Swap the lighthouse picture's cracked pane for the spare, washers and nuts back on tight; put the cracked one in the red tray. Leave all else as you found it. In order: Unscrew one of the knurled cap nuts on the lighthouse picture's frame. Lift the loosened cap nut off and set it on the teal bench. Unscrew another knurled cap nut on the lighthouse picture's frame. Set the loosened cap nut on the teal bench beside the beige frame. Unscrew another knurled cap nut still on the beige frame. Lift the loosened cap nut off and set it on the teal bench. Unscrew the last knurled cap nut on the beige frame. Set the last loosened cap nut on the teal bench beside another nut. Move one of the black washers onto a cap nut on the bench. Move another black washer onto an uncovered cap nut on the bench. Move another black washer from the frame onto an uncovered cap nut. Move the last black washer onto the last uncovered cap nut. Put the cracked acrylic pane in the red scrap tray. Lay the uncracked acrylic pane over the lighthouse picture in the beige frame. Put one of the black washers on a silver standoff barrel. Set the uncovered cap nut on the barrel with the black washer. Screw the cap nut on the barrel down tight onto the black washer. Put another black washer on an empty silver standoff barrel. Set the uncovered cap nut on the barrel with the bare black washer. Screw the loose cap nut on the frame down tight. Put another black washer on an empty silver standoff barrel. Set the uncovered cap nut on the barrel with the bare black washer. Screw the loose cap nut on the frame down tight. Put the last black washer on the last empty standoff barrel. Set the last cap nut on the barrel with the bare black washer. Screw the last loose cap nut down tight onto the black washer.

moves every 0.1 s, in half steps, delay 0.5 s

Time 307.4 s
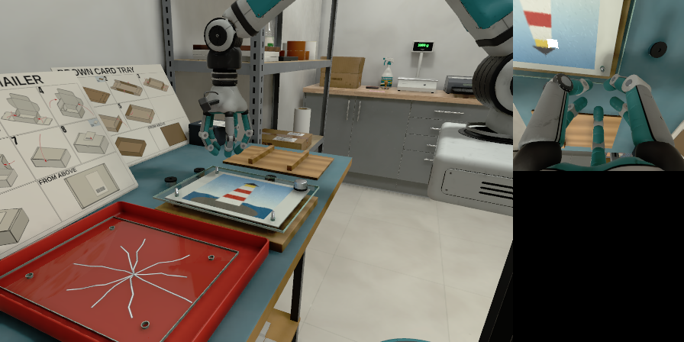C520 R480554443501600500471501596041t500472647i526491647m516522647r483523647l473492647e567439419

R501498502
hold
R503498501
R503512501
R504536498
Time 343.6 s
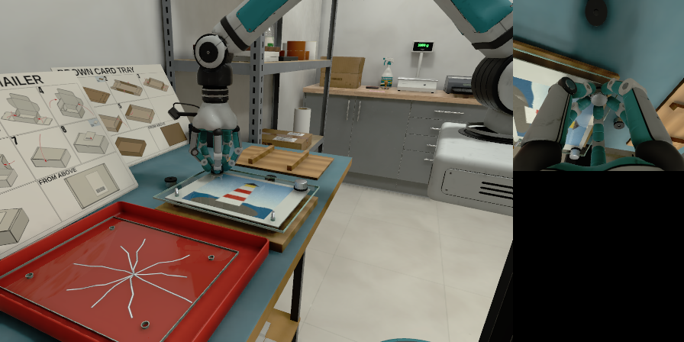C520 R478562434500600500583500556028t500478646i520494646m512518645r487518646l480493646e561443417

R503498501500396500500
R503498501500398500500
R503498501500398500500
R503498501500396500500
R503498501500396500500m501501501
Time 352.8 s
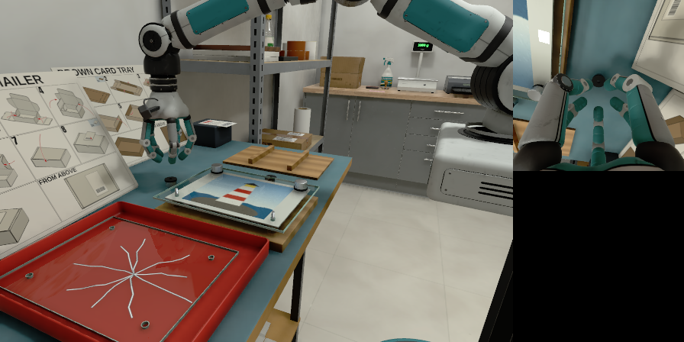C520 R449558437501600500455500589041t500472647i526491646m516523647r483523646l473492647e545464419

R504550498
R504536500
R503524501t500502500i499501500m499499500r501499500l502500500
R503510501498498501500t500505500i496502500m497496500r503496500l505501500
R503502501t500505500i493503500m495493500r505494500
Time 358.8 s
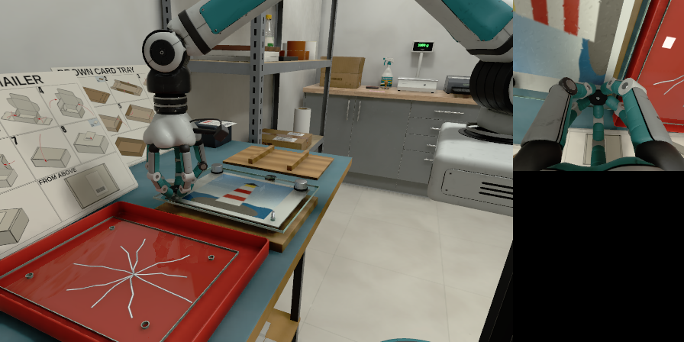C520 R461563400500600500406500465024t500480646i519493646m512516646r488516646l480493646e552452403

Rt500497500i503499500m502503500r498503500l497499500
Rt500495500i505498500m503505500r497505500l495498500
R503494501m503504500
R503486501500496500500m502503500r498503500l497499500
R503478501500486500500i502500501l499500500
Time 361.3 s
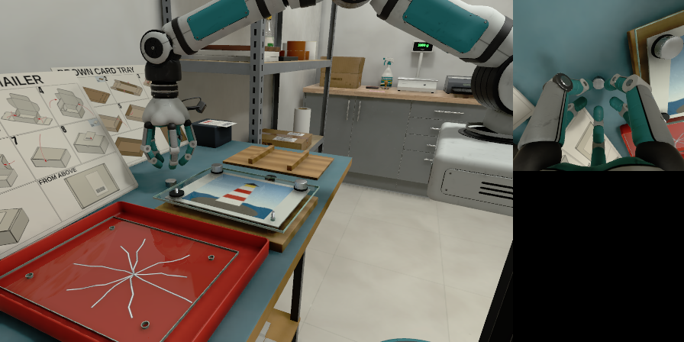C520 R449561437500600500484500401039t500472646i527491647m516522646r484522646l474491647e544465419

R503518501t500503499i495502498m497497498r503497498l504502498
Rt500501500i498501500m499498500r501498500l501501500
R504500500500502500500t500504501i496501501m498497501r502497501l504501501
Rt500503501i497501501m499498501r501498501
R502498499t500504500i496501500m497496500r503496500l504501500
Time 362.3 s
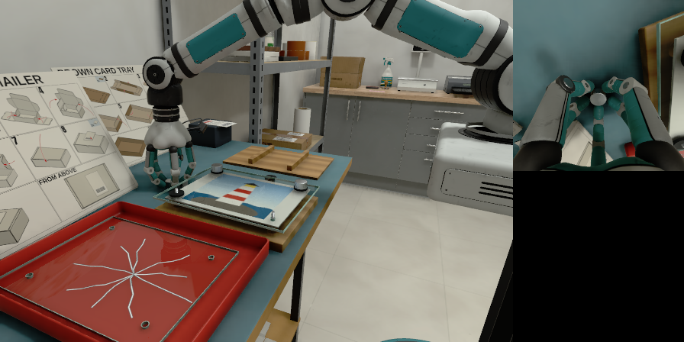C520 R449574436500600500483500401031t500476647i521493647m514519647r486519647l478493647e542470420

R503486501500496500500t500506497i489504494m494492495r506492495l511504494
R503476501500486500500
R503466501500472500500t500505498i490503495
R503454501500460500500
R503436501500456500500
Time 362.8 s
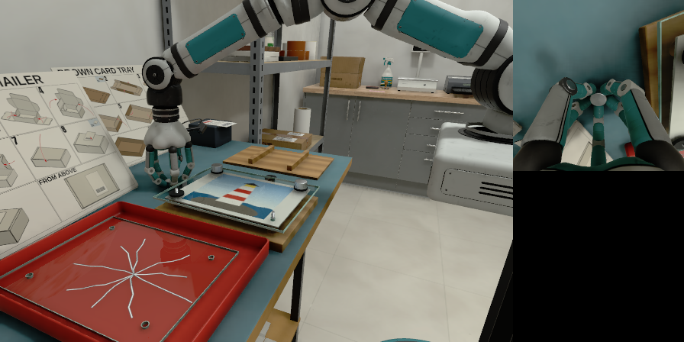C520 R449574436500600500483500401022t500481645i517494646m511515645r489515645l482494646e541471419

R505426496500454500500
R508422485500452500500
R516434464500450500500
R525460433500450500500
R532484409500454500500
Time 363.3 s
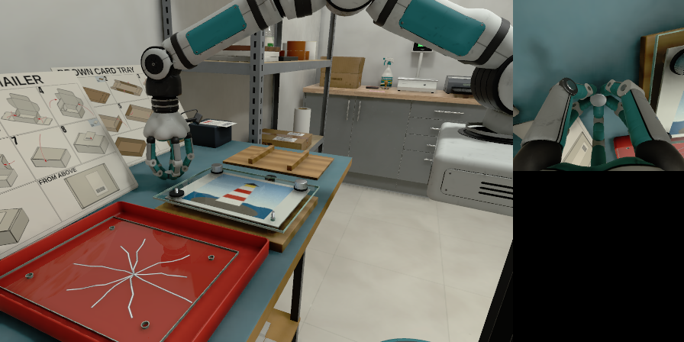C520 R449567436500600500502500400021t500482645i517495646m511515645r489515645l483494646e543468419

R535496401500456500500
R536498403498456501500
R538498402497456499500
R532496414499462498500
R519498451500480500500
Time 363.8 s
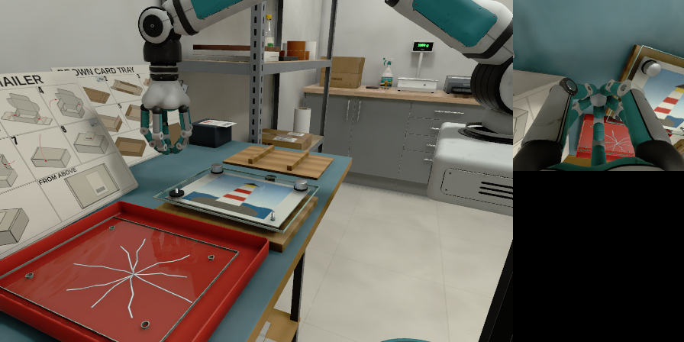C520 R452551428500600501547500412021t500482645i517495646m511515645r489515645l483494646e549457415

hold
R504498503
Rl510505495
R503504501
R502528504
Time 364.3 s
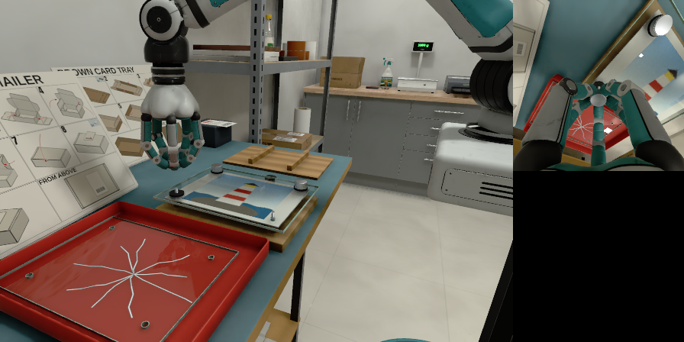C520 R461551401500600500578500437021t500482645i517495646m511515645r489515645l483494646e555448404

R502544504
R502540504
R503526501500494500500
R503512501500476500500
R503504501498460501500
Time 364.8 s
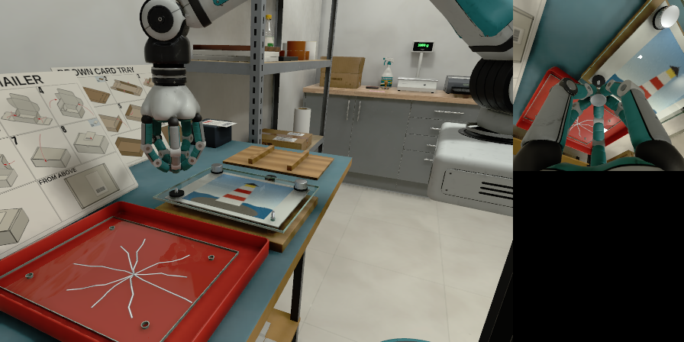C520 R461551400500600500579500439021t500482645i517495646m511515645r489515645l482494646e555448403

R503504501498454501500
R503504501500460500500
R503500501501478502500
R503498501
R503498501500500500500
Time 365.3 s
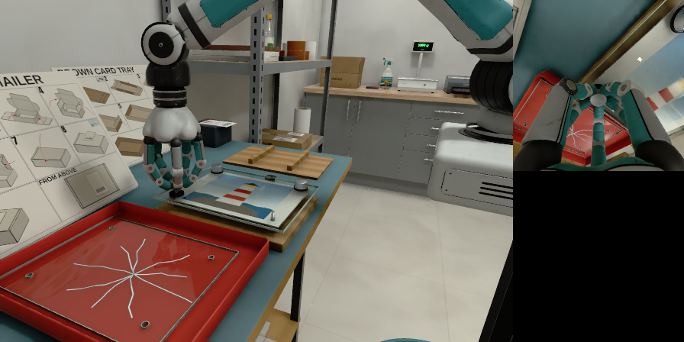C520 R461560400500600500584500446021t500482645i517495646m511515645r489515645l482494646e552451403

Rm493493496r505492496l510505494
hold
Rt500506497i488503493m492491494r506490494l512506493
R503500501i487504492r507489493l513506492
R503502501m492490493
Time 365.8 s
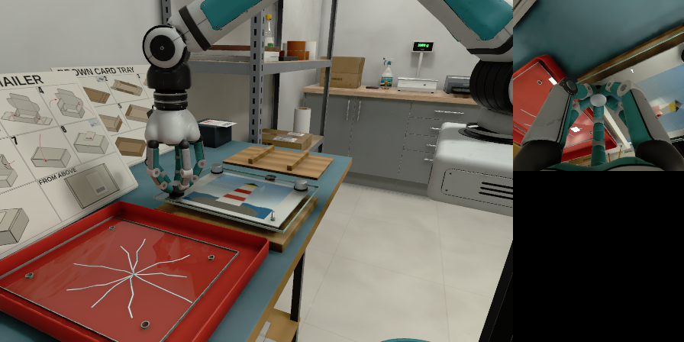C520 R461561400500600500595500470021t500482645i517495646m511515645r489515645l482494646e552451403

Rt500507497i487503493
R503498501500512500500l513506493
R503498501500552500500t500506497
R503498501500588500500
R503498501500602500500
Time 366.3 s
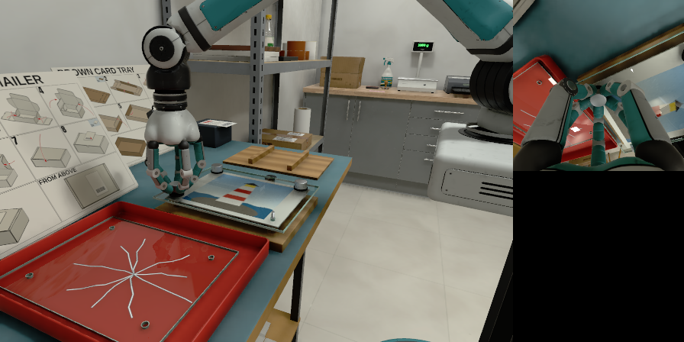C520 R461562400500600500595500470021t500482645i516495645m510515645r489515645l482494646e552452403

R503498501500604500500
R503498501500604500500
R503498501500604500500
R503498501500602500500
R503498501500602500500i488505493m491491493
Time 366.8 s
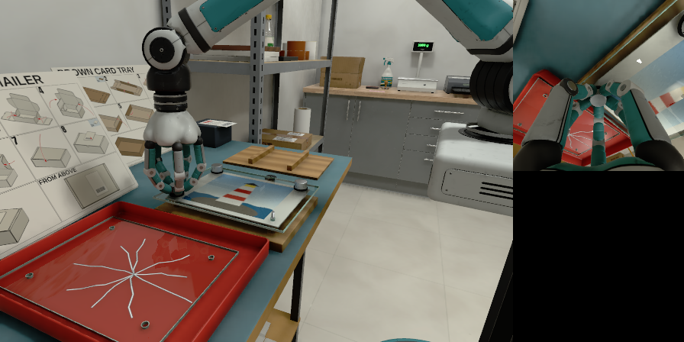C520 R461562400500600500579500438020t500482645i516494645m511515645r489515645l482494645e552452403

R503498501500604500500
R503498501500604500500
R503498501500604500500
R503498501500604500500
R503498501500604500500
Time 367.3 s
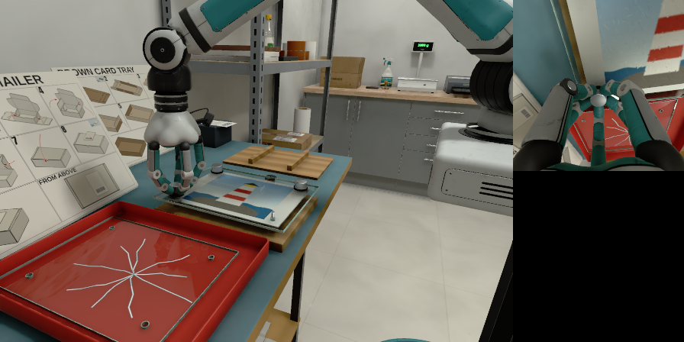C520 R461562400500600500493500400020t500482645i516494645m511515645r490515645l483495645e552452403

R503498501500604500500
R503498501500604500500
R503498501500604500500
R503498501500604500500
R503498501500602500500
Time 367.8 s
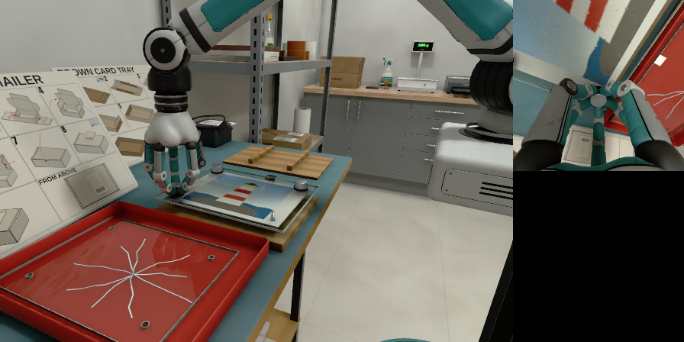C520 R461562400500600500413500451020t500482645i516495645m511515645r490515645l483495645e552452403

R503498501500602500500
R503498501500604500500
R503498501500604500500
R503498501501604502500
R503498501501604502500
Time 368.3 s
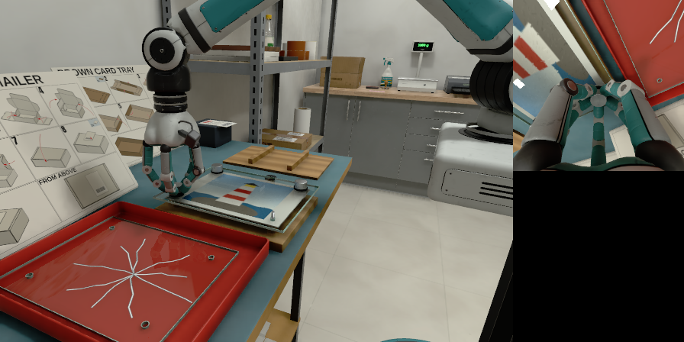C520 R461562400500600500411500546020t500482645i516495645m511515645r490515645l483494645e552452403

R503498501498604501500
R503498501498604501500
R503496501500604500500
R503498501500602500500
R503498501501602502500i488504494m491492494l512505493
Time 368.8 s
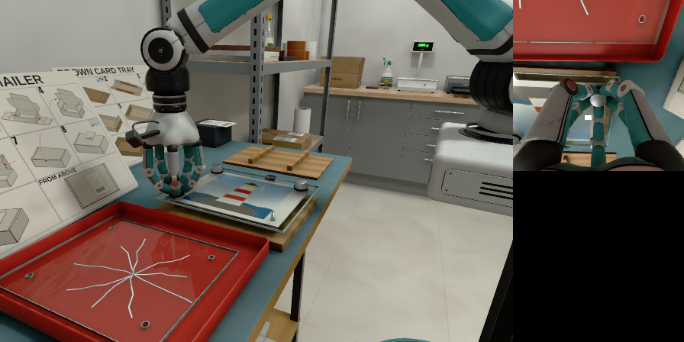C520 R461562400501600500488500599020t500482645i516495645m511515645r490515645l483494646e552452403

R503496501500576500500t500503498i494502497m496496497r503495497l506502497
R503498501500534500500t500499500i500501500m501500500r501500500l500501500
Ri501500500r500501500l499500500
R503498501500496500500t500499500m500501500
R503498501500470500500t500499500m500501500r499500500l499500500
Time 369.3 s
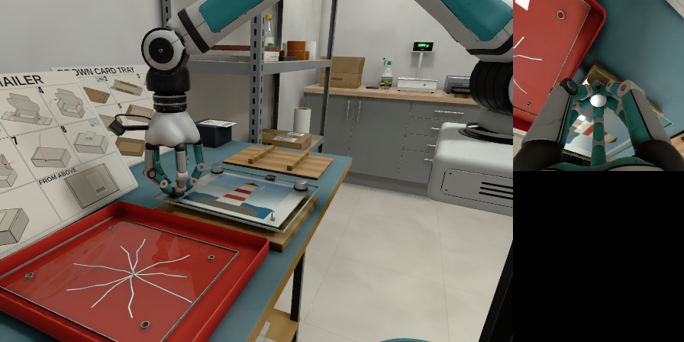C520 R461562400500600499576500565020t500482645i516495645m511515645r490515645l483494646e552452403

R503496501500430500500t500498500i501500500r499501500l499500500
R504496500500404500500t500497500i503499500m502502500r498502500l497499500
R504496500500398500500t500498500i503498499m501501500
R502498499500396500500i501499500l498500500
R502498499500396500500t500499500i503499500m501501500r499501500l498500500
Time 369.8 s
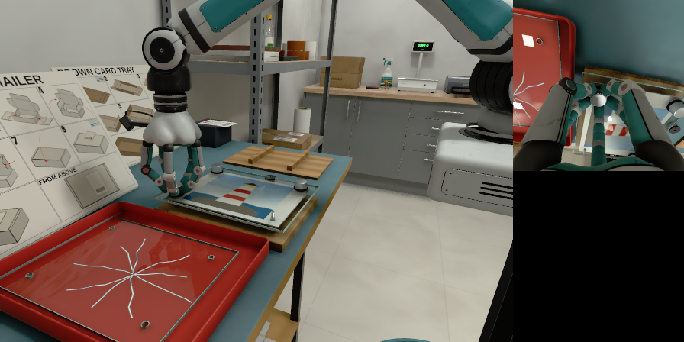C520 R461562400500600500593500537024t500481645i518494646m512516645r489517646l481494646e552452403

R503498501500398500500t500498501i503499501m502502501r499502500
R503496501498398501500t500498501l498499500
R503498501498396501500t500498501m501502501r499502501
R503498501500396500500m501501501r499501501
R503498501500396500500
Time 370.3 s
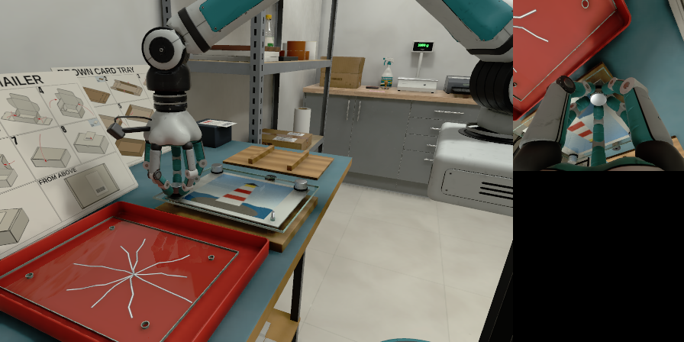C520 R461562400501600500535500594029t500478645i521494645m513518645r487518646l478493646e552452403

R503498501500398500500
R504498503500398500500
R503496501500396500500
R503496501500396500500
R503498501500398500500
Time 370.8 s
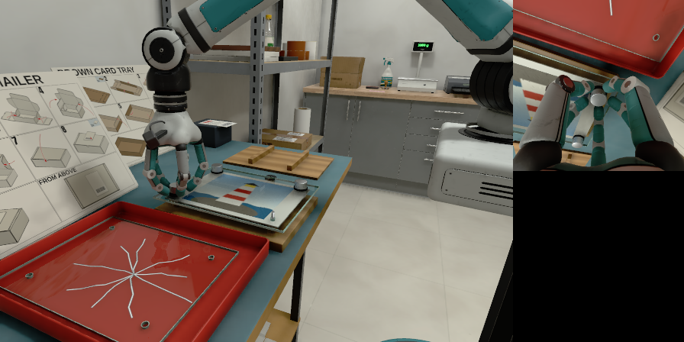C520 R461562400500600500442500582034t500475646i524493646m514520646r486521646l476492646e552452403

R503498501500398500500l500500501
R503498501500396500500
R503498501500396500500
R503498501500398500500
R503498501500398500500
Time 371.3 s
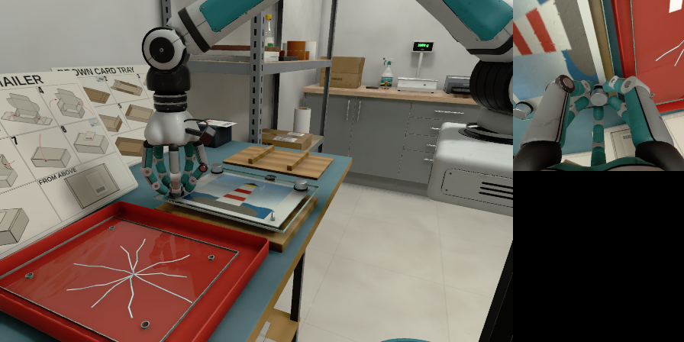C520 R461562400500600500400500497034t500475646i524493646m515520647r485521647l476492646e552452403

R503498501500396500500
R503496501500396500500
R502496499498398501500
R502498499498398501500
R503498501500396500500
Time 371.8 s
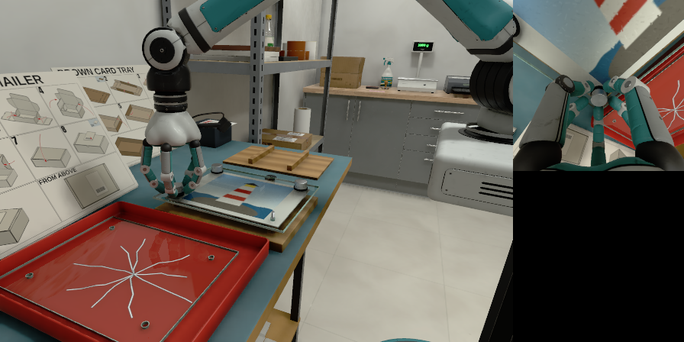C520 R461562400500600500446500416035t500475646i524493646m515520647r485521647l476492647e552452403

R503498501500396500500
R503498501500398500500
R503498501501404502500t500501501i499500501m498498500r501498500l503501500
R503496501501440502500t500504501i496501501m497496500r503496500l506502500
Rt500505500i495501500m496496500r503496500
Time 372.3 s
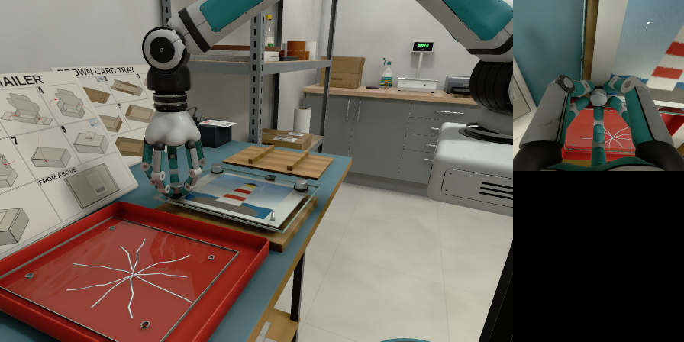C520 R461562400500600500540500408035t500475646i524493646m515520647r485521647l476492647e552452403

Rt500506500i494502500m497496500r503496500l505502500
Rt500504498i495502498m497496498r503496498l505502498
Rt500506497i492503496m495493496r505493496l509503495
Rt500501500i499500500m499498500r501498500l502501499
R503496501500508500500i498500499m498498499r501498499l504501498
